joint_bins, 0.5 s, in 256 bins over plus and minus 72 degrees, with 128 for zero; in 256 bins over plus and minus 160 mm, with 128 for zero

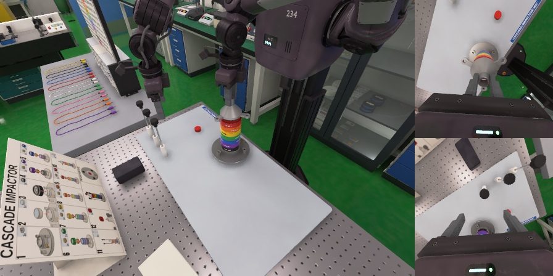R joints 120 15 -123 77 -72 33 -5, 565 -103 263, 0 0 -100, -43 -90 0, 89. L joints 126 18 -107 119 -69 27 125, 364 22 268, 0 0 -100, -91 -41 0, 24. Torso joints 762. Base. Camera 728 465 652, -36 -62 -70, -82 56 -7

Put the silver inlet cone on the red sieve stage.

128 128 128 128 128 128 128 207 128 128 128 128 128 128 128 0 128 128 128 128
